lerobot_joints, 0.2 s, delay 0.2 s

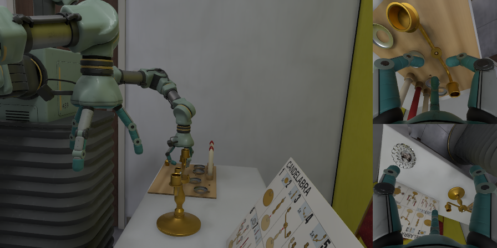R joints 100 72 -79 133 -120 129 107, 329 -328 309, 0 0 -100, 0 100 0, 142, tips 0 -82 147, 71 41 147, -71 41 147. L joints 93 56 -120 110 -119 75 -145, 431 316 76, -1 0 -100, -100 0 1, 47, tips 0 32 133, 27 -15 132, -27 -16 132. Torso joints 370. Base. Camera 551 -845 464, -9 98 -17, 99 10 4
{"right_j1.pos": 100.5, "right_j2.pos": 72.0, "right_j3.pos": -79.1, "right_j4.pos": 132.9, "right_j5.pos": -119.6, "right_j6.pos": 129.1, "right_j7.pos": 106.7, "right_grip.pos": 100, "right_thumb_x.pos": 0.0, "right_thumb_y.pos": -81.8, "right_thumb_z.pos": 146.7, "right_index_x.pos": 70.7, "right_index_y.pos": 40.8, "right_index_z.pos": 146.7, "right_middle_x.pos": -70.7, "right_middle_y.pos": 40.8, "right_middle_z.pos": 146.7, "left_j1.pos": 93.1, "left_j2.pos": 55.9, "left_j3.pos": -120.3, "left_j4.pos": 110.4, "left_j5.pos": -119.4, "left_j6.pos": 74.9, "left_j7.pos": -145.1, "left_grip.pos": 33, "left_thumb_x.pos": 0.0, "left_thumb_y.pos": 32.0, "left_thumb_z.pos": 132.9, "left_index_x.pos": 27.4, "left_index_y.pos": -15.4, "left_index_z.pos": 132.4, "left_middle_x.pos": -27.0, "left_middle_y.pos": -15.7, "left_middle_z.pos": 132.0, "t1.pos": 370.1, "forward.pos": 0.0, "left.pos": 0.0, "turn_left.pos": 0.0}

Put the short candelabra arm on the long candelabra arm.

{"right_j1.pos": 100.5, "right_j2.pos": 72.0, "right_j3.pos": -79.1, "right_j4.pos": 132.9, "right_j5.pos": -119.6, "right_j6.pos": 129.1, "right_j7.pos": 106.7, "right_grip.pos": 100, "right_thumb_x.pos": 0.0, "right_thumb_y.pos": -81.8, "right_thumb_z.pos": 146.7, "right_index_x.pos": 70.7, "right_index_y.pos": 40.8, "right_index_z.pos": 146.8, "right_middle_x.pos": -70.7, "right_middle_y.pos": 40.8, "right_middle_z.pos": 146.8, "left_j1.pos": 88.8, "left_j2.pos": 54.8, "left_j3.pos": -120.3, "left_j4.pos": 108.1, "left_j5.pos": -121.2, "left_j6.pos": 71.2, "left_j7.pos": -143.4, "left_grip.pos": 34, "left_thumb_x.pos": 0.0, "left_thumb_y.pos": 32.4, "left_thumb_z.pos": 133.6, "left_index_x.pos": 28.1, "left_index_y.pos": -15.9, "left_index_z.pos": 132.6, "left_middle_x.pos": -27.4, "left_middle_y.pos": -16.1, "left_middle_z.pos": 131.9, "t1.pos": 370.1, "forward.pos": 0.1, "left.pos": -0.1, "turn_left.pos": 0.0}
